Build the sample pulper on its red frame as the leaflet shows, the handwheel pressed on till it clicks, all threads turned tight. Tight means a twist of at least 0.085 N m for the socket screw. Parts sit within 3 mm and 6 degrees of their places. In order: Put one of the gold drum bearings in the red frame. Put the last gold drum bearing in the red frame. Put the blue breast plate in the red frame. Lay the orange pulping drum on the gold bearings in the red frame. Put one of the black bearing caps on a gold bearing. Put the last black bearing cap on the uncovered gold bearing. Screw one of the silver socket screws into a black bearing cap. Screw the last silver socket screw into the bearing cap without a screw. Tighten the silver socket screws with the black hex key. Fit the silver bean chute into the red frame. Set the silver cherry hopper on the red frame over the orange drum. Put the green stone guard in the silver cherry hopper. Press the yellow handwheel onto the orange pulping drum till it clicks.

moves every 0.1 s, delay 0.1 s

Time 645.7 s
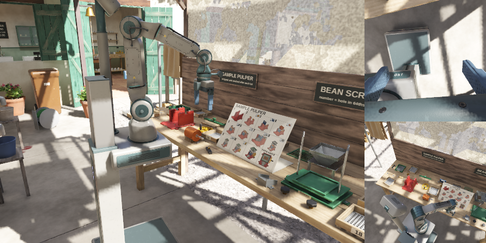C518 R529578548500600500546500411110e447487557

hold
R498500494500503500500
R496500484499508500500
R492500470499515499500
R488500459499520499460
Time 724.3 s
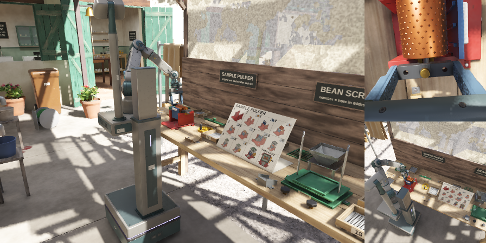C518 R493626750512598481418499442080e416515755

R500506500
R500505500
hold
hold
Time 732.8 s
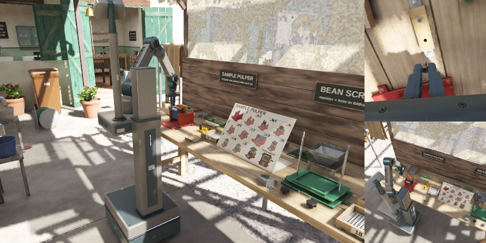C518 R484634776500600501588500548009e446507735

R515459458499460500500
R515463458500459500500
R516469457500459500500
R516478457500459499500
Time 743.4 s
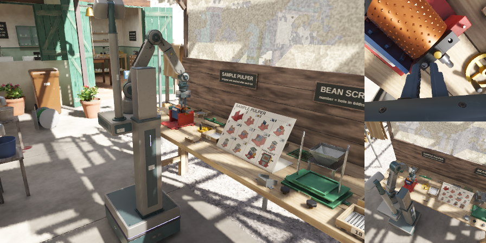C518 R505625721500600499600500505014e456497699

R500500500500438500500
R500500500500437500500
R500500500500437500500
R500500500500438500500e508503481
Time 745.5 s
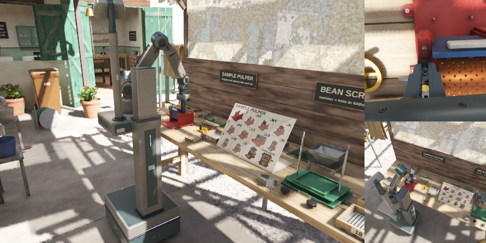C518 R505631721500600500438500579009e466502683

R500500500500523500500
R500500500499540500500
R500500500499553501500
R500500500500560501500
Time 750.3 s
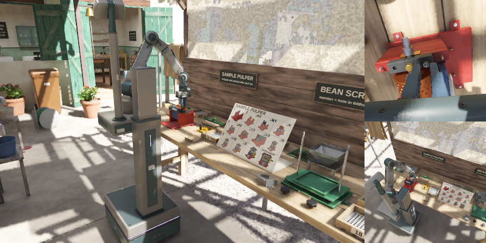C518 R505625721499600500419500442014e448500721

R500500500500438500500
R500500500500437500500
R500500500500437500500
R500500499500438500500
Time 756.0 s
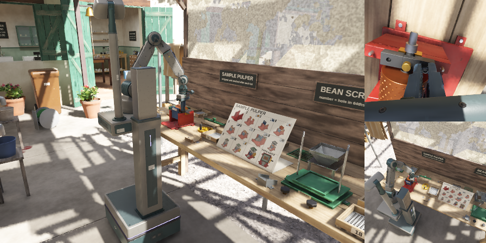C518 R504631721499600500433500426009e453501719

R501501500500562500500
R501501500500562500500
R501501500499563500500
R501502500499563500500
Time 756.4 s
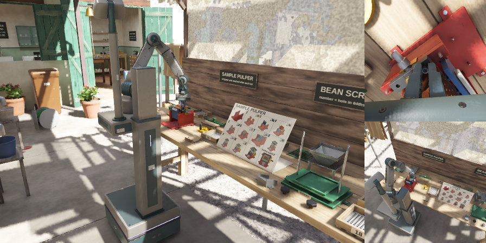C518 R505631721500600500400500505009e450503726

R501502500500561500500
R500502500500553500500
R500502500500542500500
R500502500500524500500
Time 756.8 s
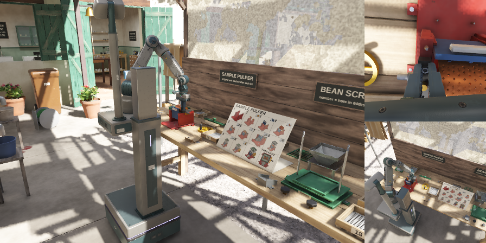C518 R505631721500600500435500576009e447507736

R500501500500509500510
R500501500500501500505
hold
hold
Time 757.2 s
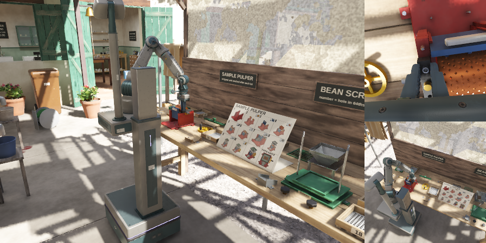C518 R505631721500600500447500585014e446509739

R500500500
R500490500
R500481500500497500500
R499484500500484500500e493488486
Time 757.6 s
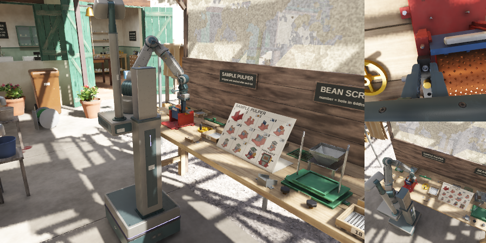C518 R505628721500600500447500585014e445508738

R499494499500469500500e501489482
R501499499500453500500e506490479
R500500500500443500500
R500500500500439500500
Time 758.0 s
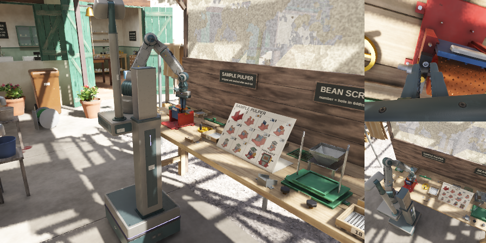C518 R505625721500600500412500548014e444504732

R500500500500438500500
R500499500500437500500
R500500500500437500500
R500500500500438500500
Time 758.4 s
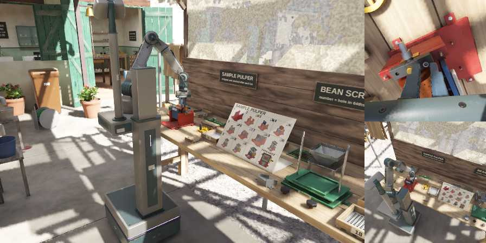C518 R505625721500600500408500461014e447500723

R500500500500438500500
R500499500500438500500
R500500500500438500500
R500500500500438500500
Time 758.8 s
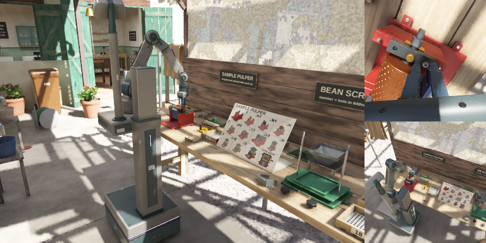C518 R505625721500600500472500404014e450498716

R500500500500437500500
R500500500500437501500e507498482
R500500500500438501500
R500500500500438500500
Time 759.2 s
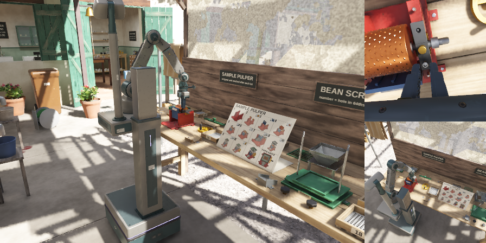C518 R505626721499600499558500418014e452498709

R499500500500437500500
R499499500500437500500
R501499500501438500500
R500500500501438500500
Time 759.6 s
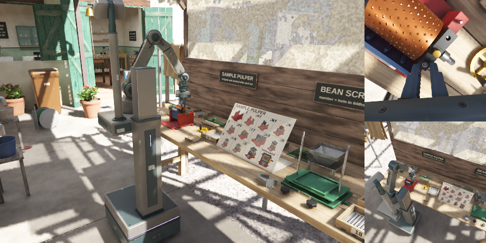C518 R505625721499600499600501494014e454497703

R500500500500438500500
R500500500500438500500
R500500500500437500500
R500500500500437500500
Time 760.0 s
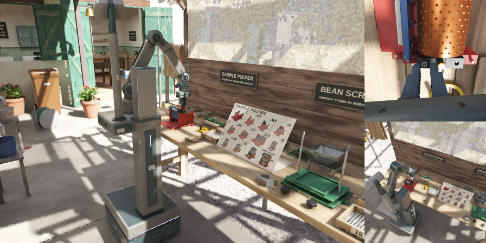C518 R505625721499600499567501574014e456497698

R500500500500438500500e507502482
R500500500501438500500
R500500499501439500500
R500500500500447500500e508504479
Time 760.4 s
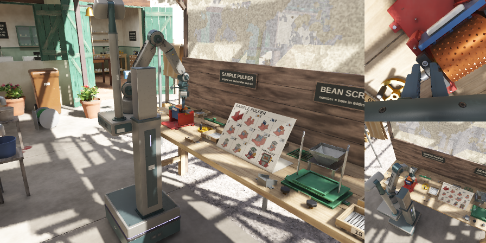C518 R505625721500600500484500599014e459498691

R500501501500458500500e511506475
R500507500500476500500
R500514500501491500500
R500514501e512507498
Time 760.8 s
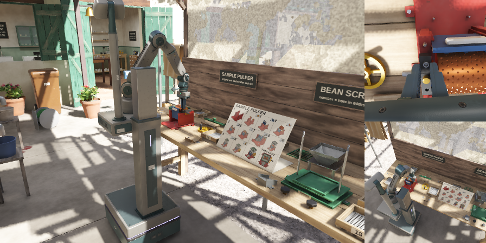C518 R505628721500600500438500578014e464501683

R500510500e510506497
R500505499e505503498
R499502500e501501499
hold
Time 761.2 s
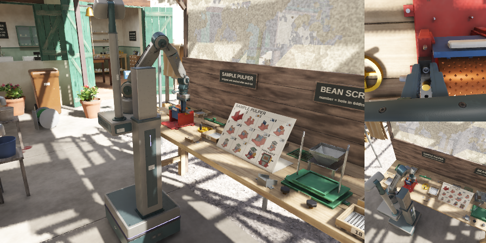C518 R505631721500600500438500578014e467503682

hold
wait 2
R500500500500500500487
hold
hold
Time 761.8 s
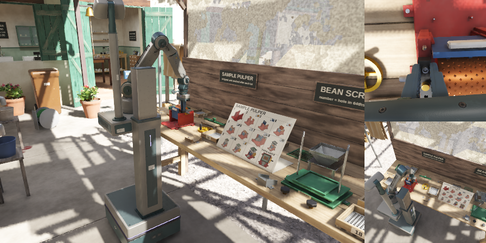C518 R505631721500600500438500578009e467503682

hold
R500500500500507500500
R500500500500518500500
R500500500499533500500
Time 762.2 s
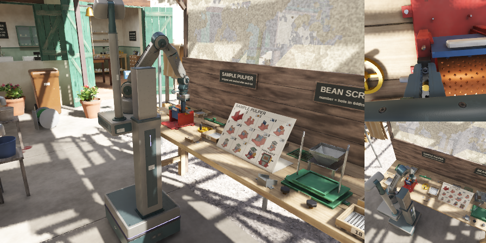C518 R505631721500600500444500583009e467503682

R500500500499548500500
R500500500500557500500
R500500500500560500500
R500500500500560500500
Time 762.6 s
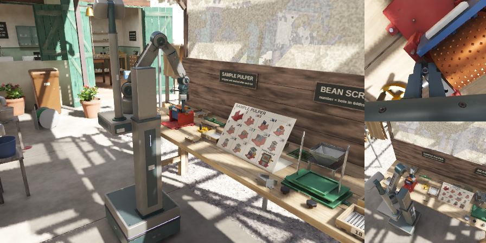C518 R505631721500600500510500600009e464501689

R500500500499560500500
R500500500499560500500
R500500501500560500500
R500500501500561500500
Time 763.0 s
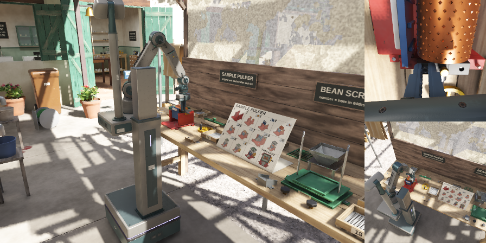C518 R505631720500600499582501557009e461500696

R500500501500561500500
R501500501500560500500
R501500501500560500500e497501513
R501500501500560500500
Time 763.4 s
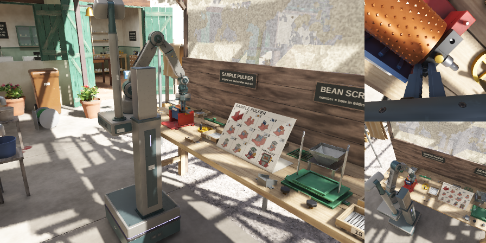C518 R504631720500600500597500475009e459499703

R501501501500560500500
R501501501500561500500
R501501501500561500500
R501501501500560500500
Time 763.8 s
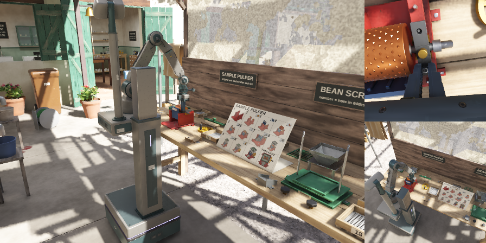C518 R504631720499600500543500410009e457499709

R501501501500560500500
R501501501500561500500
R501501500500561500500
R501501500500560500500
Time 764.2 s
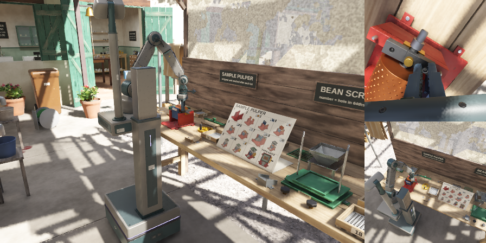C518 R504631721499600500459500409009e454500716

R501501500500560500500e496505516
R501501500500560500500
R501501500500561500500
R501501500500561500500
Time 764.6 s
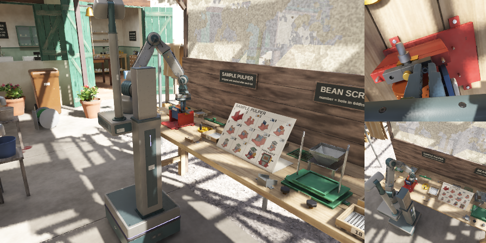C518 R504631721500600500401500483009e451503726

R501501500500561500500
R501502500500560500500
R500502500499560500500
R500502499499554500500
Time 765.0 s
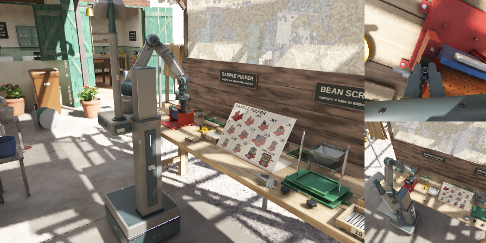C518 R505631721500600500416500555009e448506733

R500502500500543500500e496509516
R500502499500528500500
R499502499500513501500
hold
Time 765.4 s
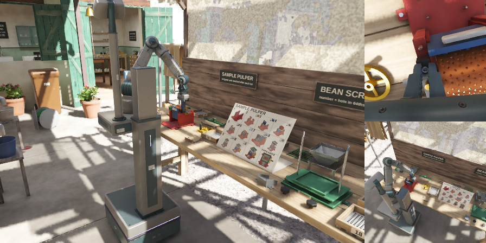C518 R505631721500600500457500590009e446509740

hold
R499502500500499500510
R499502500500499500505
hold
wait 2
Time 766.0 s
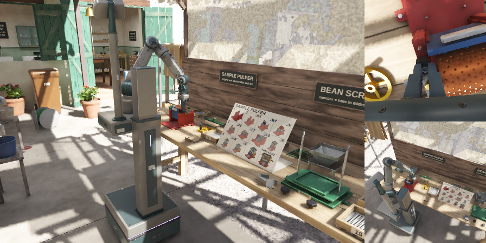C518 R505631721500600500458500591009e446510740

hold
R499501499
R499495499
R499488500
R499477501500498500500
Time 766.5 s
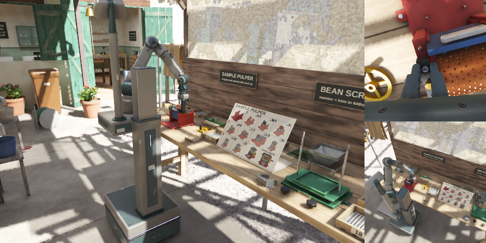C518 R505629721500600500458500591014e445509740

R498470503500495500500
R496471509500487500500
R494476516500478500500
R491486523499468501500
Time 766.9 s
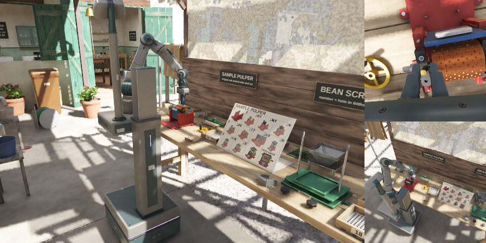C518 R504618723500600500446500584014e438504736

R488494528499460500508
R487499531500456500500
R487500532500456500500
R487500532500456500500
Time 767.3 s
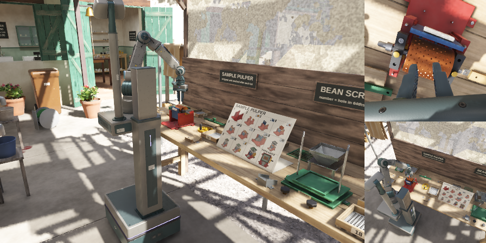C518 R499616735500600500409500542022e432500732

R487501533500455500500
R486502532500455501500
R486504531500456501500
R487508531501456500500
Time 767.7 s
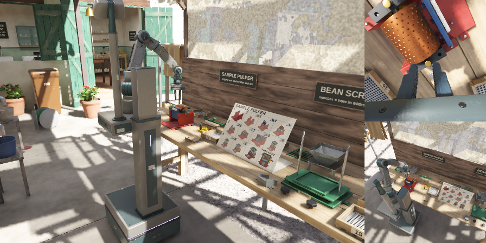C518 R493616748500600499402500479022e431499730

R487513531501456500500
R487516532500456500500
R487517532500455500500
R486518532500455501500
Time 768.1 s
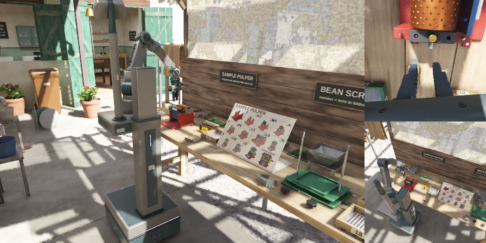C518 R488622761500600499434500425022e432500733

R486518531501456501500
R487519532501456500500e512510510
R487518531501455500500
R487518531500455500500
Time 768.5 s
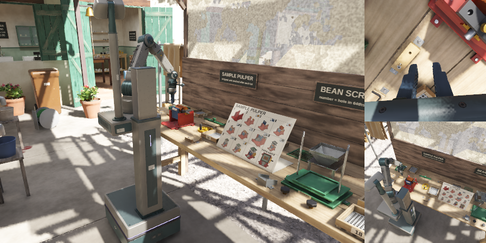C518 R482630774500600500493500400022e436504738

R487518531500456500500
R487520530501458500500
R488520527501462500500
R492519520500471500500
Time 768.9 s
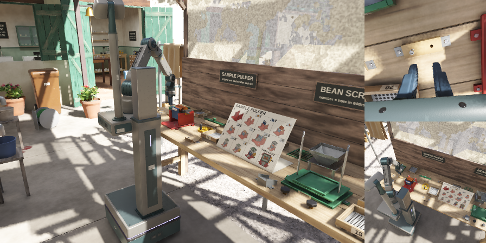C518 R477637787500600500552500415022e440510744

R494517513500481500500
R497510506501491500500
R499503502
R500500500500500500500
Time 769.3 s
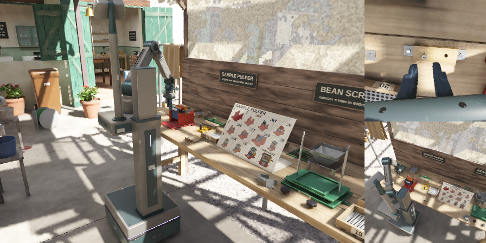C518 R475643792500600500571500430022e443515748

hold
hold
R500505500
R500511500
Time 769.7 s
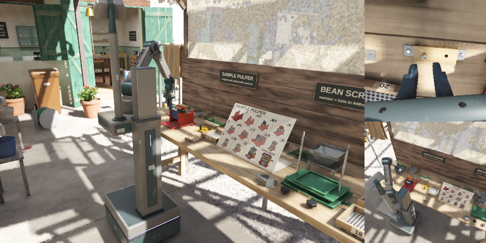C518 R475643792500600500571500430022e443515748

R500517500
R500520500
R499520500
R499519500
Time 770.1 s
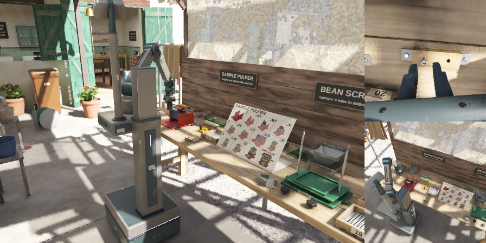C518 R475651792500600500571500430022e445519751

R500515500
R500511500
R500505500501500499500
hold
